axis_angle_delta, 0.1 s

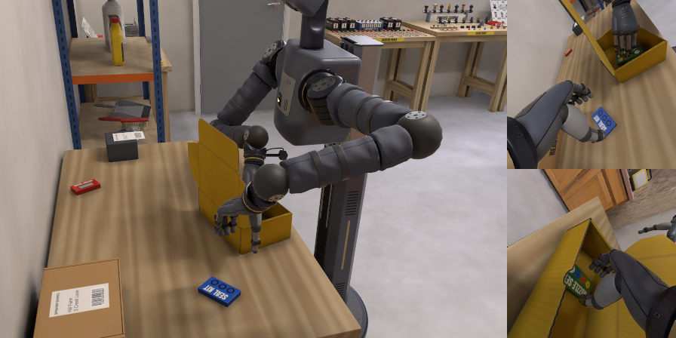R 270 180 55, 37 5 -93, -13 99 0, 58, tips 15 11 125, 21 84 126, 4 84 126, -13 79 122, -28 79 109. L 353 448 158, 0 0 -100, -41 91 0, 74, tips 15 -3 125, 21 -91 126, 4 -91 125, -13 -92 122, -27 -90 109. Base. Camera 566 1313 778, -23 -86 -45, -97 24 4

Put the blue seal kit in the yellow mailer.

right position: 0.1 0.0 4.3; rotation: -0.98 -0.17 0.08 0.1; gripper: 6.6; thumb: 0.0 -0.5 0.0; index: 0.0 0.4 0.0; middle: 0.0 0.4 0.0; ring: 0.0 0.8 0.0; little: 0.0 1.0 0.0
left position: 1.1 0.0 -0.4; rotation: 0.00 0.00 -1.00 16.0; gripper: 7.6; thumb: 0.0 0.1 0.0; index: 0.0 0.0 0.0; middle: 0.0 0.0 0.0; ring: 0.0 -0.1 0.0; little: -0.1 -0.4 -0.1
base: 0.0 0.0 0.0
